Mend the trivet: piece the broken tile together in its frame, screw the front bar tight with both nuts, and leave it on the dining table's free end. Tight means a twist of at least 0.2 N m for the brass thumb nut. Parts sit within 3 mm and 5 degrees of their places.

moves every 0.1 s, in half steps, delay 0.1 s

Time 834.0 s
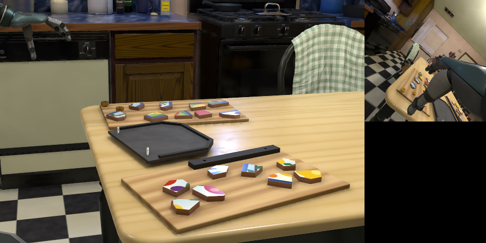C517 R405561634543588519584453528096t515488623i521606624m504606625e418465635

hold
B500500496
B500500485
B500500470
R500500498 B500500456
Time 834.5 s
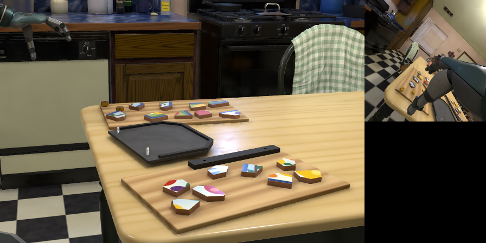C517 R406561631544588517585453525096t515488623i521606624m504606625e418465631

B500500444
R500500498 B500500435
B500500428
B500500426
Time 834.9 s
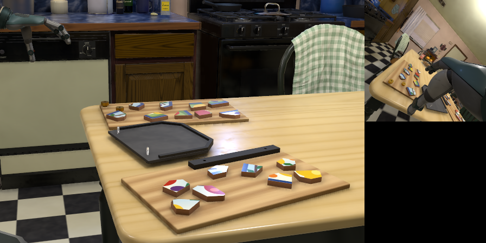C517 R408561615547588509588453508096t515488623i521606624m504606625e421465613

B500500426
B500500430
B500500437
B500500446
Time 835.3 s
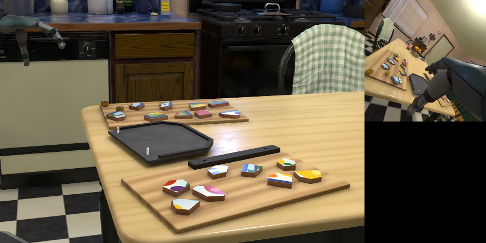C517 R408561598547588499588453490096t515488623i521606624m504606625e420465593

B500500458
B500500472
B500500487
R500500502 B504500497
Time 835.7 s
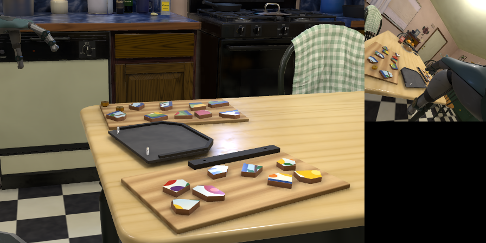C517 R406561591547588495586453482096t515488623i521606624m504606625e418465584

B511500501
B521500501
B530500501
B539500501
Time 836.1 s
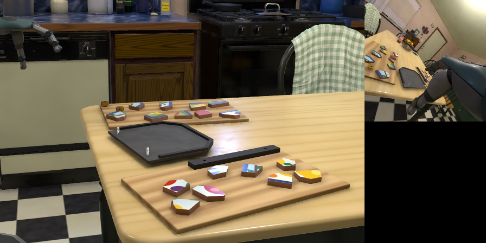C517 R412561585547588495586453482096t515488623i521606624m504606625e423465579

B547500501
B554500500
B560500500
B565500500
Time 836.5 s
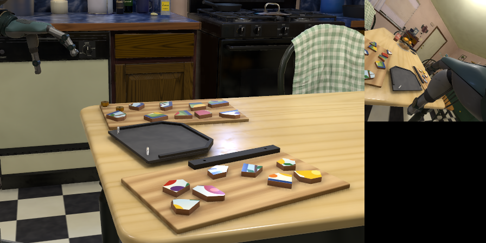C517 R428561569547588495586453482096t515488623i521606624m504606625e439465563

B568500500
B569500500
B570500501
B570500501
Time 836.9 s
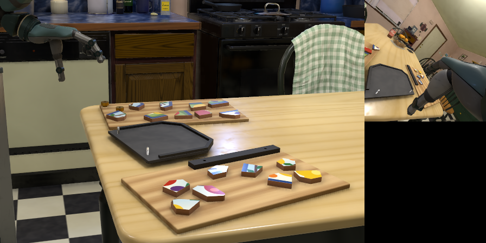C517 R449561548547588495586453482096t515488623i521606624m504606625e460465542

B567500500
B564500500
B560500500
B554500500
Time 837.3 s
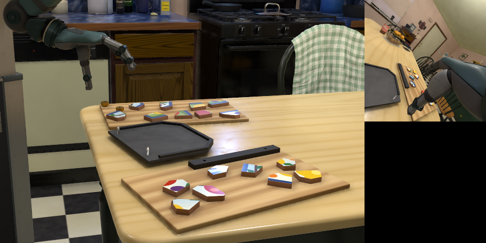C517 R468561529547588495586453482096t515488623i521606624m504606625e480465523

B546500500
B538500500
B530500500
B521500500
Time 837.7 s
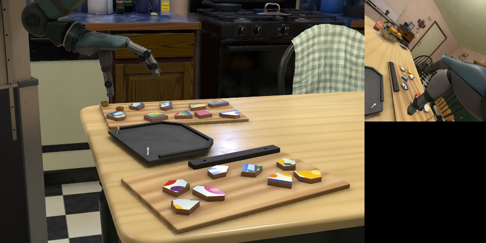C517 R481561516547588495586453482096t515488623i521606624m504606625e492465510

B511500500
B503500503
B499500511
B499500522
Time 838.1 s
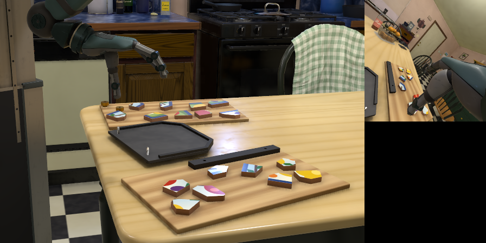C517 R482561516547588495587453483096t515488623i521606624m504606625e494465510

B500500534
R502500500 B500500544
B500500554
B500500562
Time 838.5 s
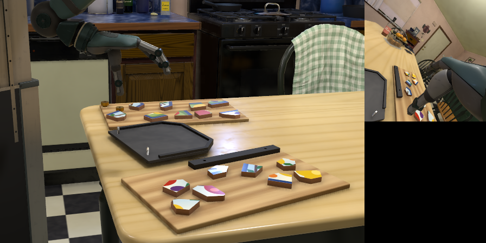C517 R484561526547588501588453494096t515488623i521606624m504606625e496465521

B500500569
R500500500 B500500574
B500500578
B500500579
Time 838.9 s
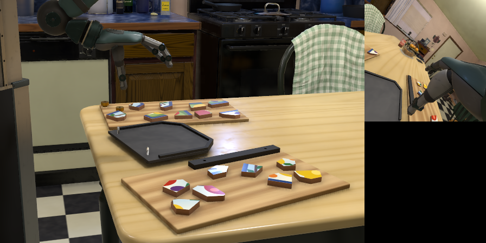C517 R484561544546588512587453513096t515488623i521606624m504606625e496465542

B500500579
B500500578
B500500574
B500500569
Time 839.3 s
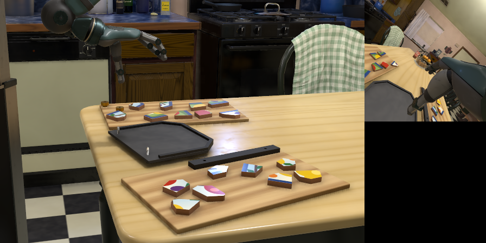C517 R479561563542588522582453533096t515488623i521606624m504606625e491465564

B500500562
B500500554
B500500544
B500500534
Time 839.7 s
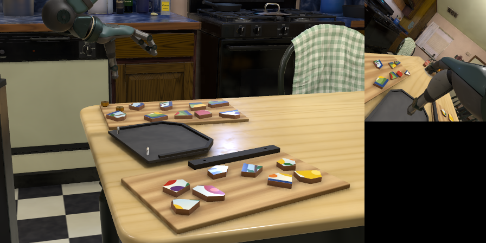C517 R473561575538588528575453546096t515488623i521606624m504606625e485465578

B500500523
B500500511
R502500498
hold
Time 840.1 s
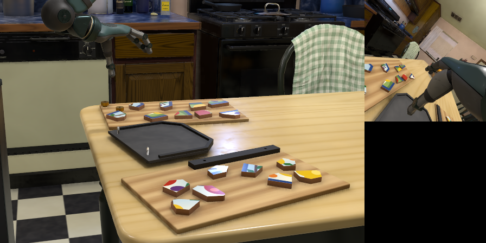C517 R471561578537588530573453549096t515488623i521606624m504606625e483465582

hold
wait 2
Rm500497500
Ri498500500m500480498
Ri496500500m500453483
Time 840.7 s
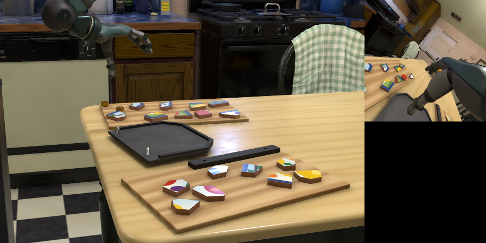C517 R471561578537588530573453549096t515488623i521606624m504604625e483465582

Ri495500500m502445459
Rm502463455
Ri498500500m502486469
hold
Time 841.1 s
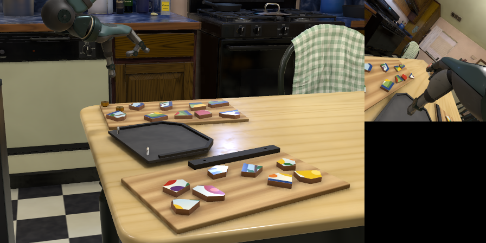C517 R471561578537588530573453549072t515488623i516604624m506545582e483465582

Rm500499496
Rt500502501i500498501
R504500502498502504500t500512501i500489501m500500499
R508502503495502513500i500489501
